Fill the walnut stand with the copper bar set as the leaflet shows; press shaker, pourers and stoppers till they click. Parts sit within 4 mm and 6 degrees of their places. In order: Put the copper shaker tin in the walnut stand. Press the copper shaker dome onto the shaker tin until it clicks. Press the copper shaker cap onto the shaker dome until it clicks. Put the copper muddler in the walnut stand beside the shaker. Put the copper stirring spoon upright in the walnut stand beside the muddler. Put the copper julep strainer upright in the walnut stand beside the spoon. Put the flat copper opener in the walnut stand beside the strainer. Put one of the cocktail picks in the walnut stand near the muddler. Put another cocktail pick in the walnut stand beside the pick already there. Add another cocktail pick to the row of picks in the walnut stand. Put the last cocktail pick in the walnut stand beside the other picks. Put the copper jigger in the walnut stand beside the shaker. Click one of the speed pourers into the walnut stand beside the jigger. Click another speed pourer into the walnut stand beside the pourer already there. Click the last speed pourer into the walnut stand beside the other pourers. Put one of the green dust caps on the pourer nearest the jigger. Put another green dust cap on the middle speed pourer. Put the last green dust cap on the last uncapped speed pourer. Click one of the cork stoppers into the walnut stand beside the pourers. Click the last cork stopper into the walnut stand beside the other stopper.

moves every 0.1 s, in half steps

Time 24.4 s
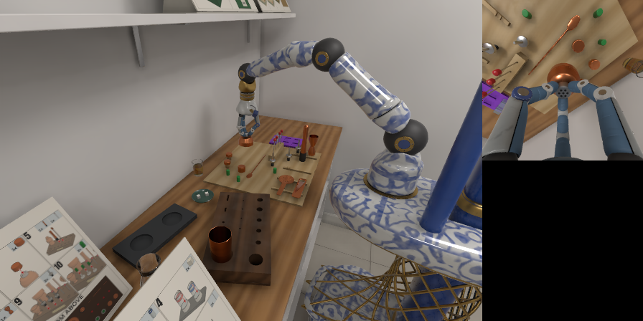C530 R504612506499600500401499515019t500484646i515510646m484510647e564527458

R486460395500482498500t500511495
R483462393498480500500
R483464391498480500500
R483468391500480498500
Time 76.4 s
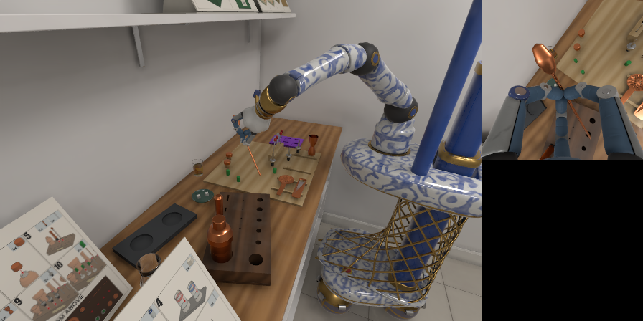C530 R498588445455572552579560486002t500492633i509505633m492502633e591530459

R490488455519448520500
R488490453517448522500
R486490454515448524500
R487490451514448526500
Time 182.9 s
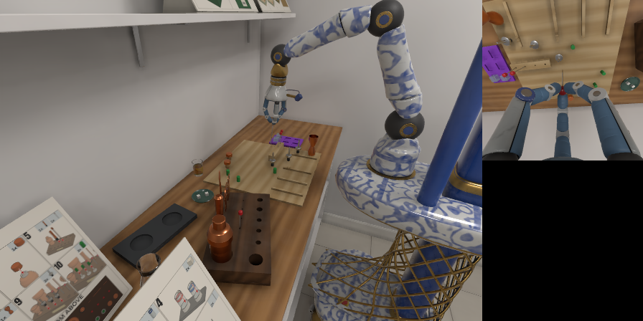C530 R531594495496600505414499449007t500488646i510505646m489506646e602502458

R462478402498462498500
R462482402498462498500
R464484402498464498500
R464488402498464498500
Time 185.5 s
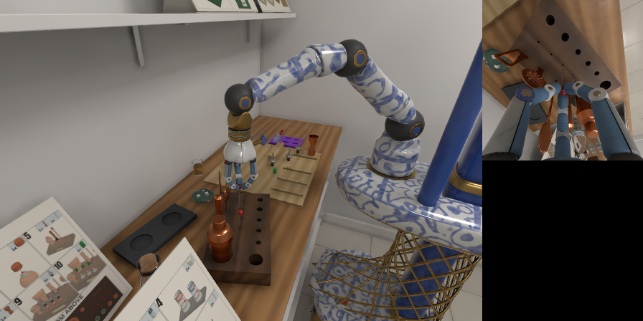C530 R497608403500600500517500402007t500488646i510505646m489506646e570526433

hold
R504504501502500498500t500508496i490496495
R506510503504500497500
R506516503504500497500
R505518503504500497500
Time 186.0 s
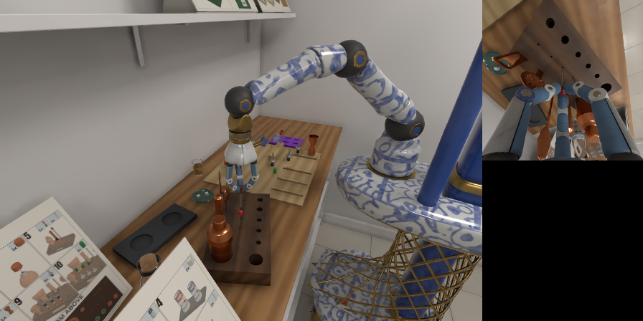C530 R498610403501600502517501402007t500489646i510506646m489506646e570526432

R502520502
R500520500
R500516500
R500512500
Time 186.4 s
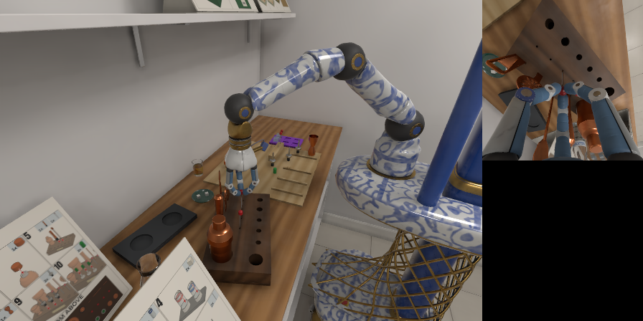C530 R498614403502600503517502402007t500489646i510506646m489506646e569528432

hold
hold
R500498500
R500488500
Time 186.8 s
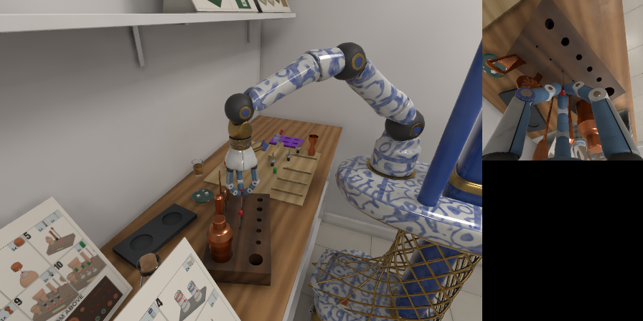C530 R498614403502600503517502402007t500489646i510506646m489507646e569528432

R498474498
R495462497
R497472496
hold
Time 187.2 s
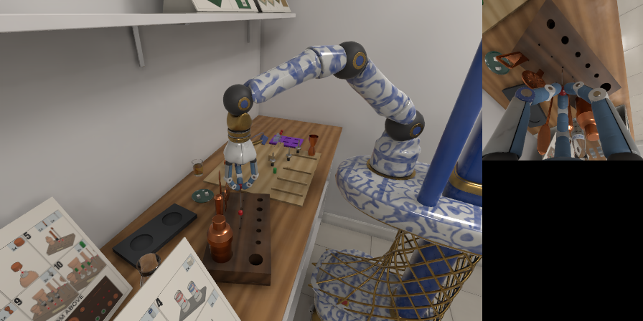C530 R497608403502600503517502402007t500489646i510506646m489507646e570527432

hold
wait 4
R502504502498500502500
R503510506495500505500
R505514505495500505500
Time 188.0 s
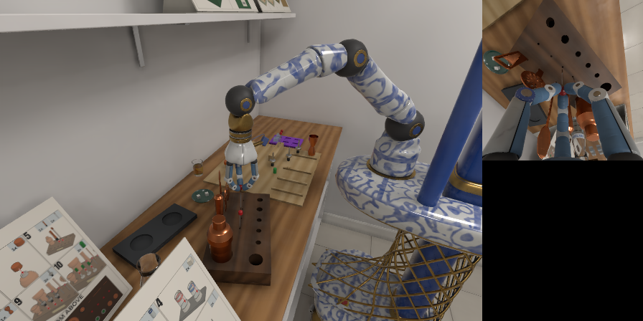C530 R498610403500600500517500402007t500489646i510506646m489507646e570526433

R505518505496500503500
R502520502e501500496
R500520500
R500516500
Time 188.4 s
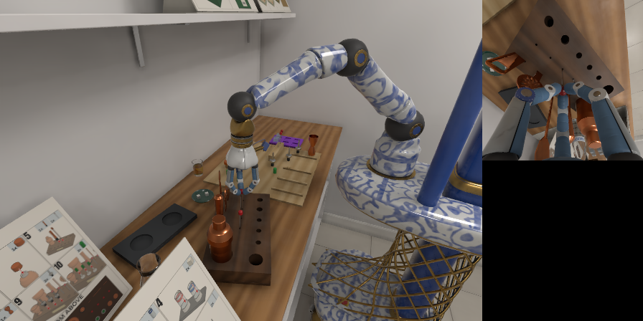C530 R498614403499600499517500402007t500489646i510506646m489507646e571525433

R500512500
hold
R500502500
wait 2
R500510500
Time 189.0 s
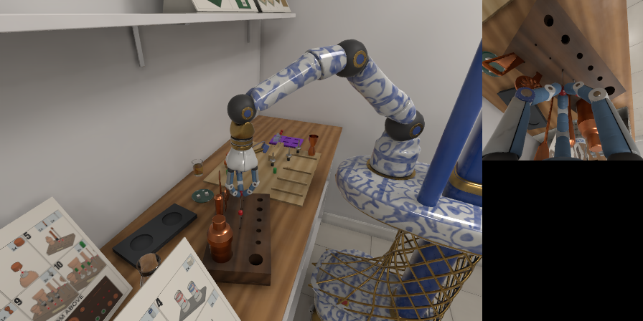C530 R498615404499600499517500402007t500489646i510506646m489507646e570526432

R500520500
R500530500
R500534500
R500530500i491494494m510495495
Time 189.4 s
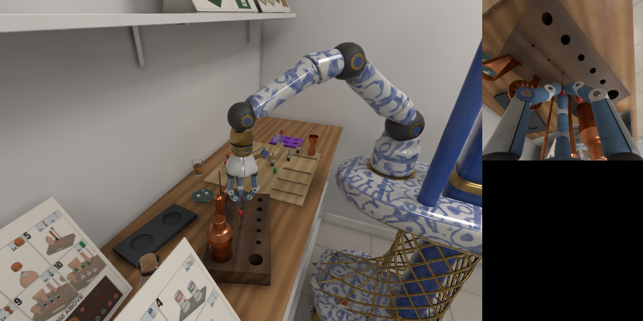C530 R498621404499600499517500402007t500489646i510506646m489507646e569528432

R500524500
R502514502
hold
R500502500
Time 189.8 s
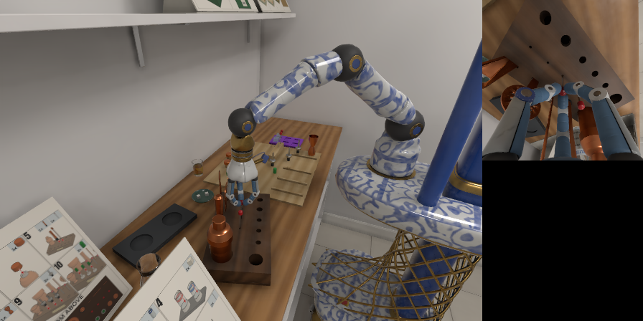C530 R498624404499600499517500402007t500489645i510506645m489507646e568529432

hold
Rt500505498i493496497m507496497
Rt500502499i498499499m503499499
Rt500499500i501500500m499500500
Rt500499500i501501500m499501500
Rt500498500i501501500m498501500
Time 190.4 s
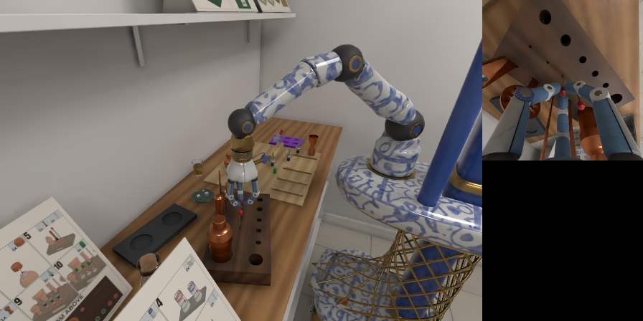C530 R498624404499600499517500402011t500487646i512507646m488508646e568529432

Rt500498500i502501500m498501500
Rt500498500
Rt500498500i502501500
Rt500498500i502501500m499500500
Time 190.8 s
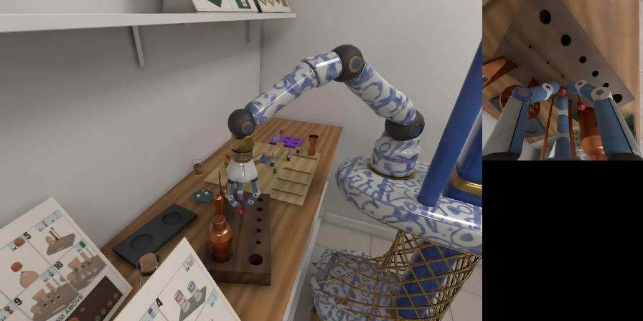C530 R498624404499600499517500402015t500485646i513508646m486509646e568529432

Rt500498500
Rt500498501i502501501
hold
Rm499500501
R500496500t500499500i501501500m498501500
R500486500t500499500
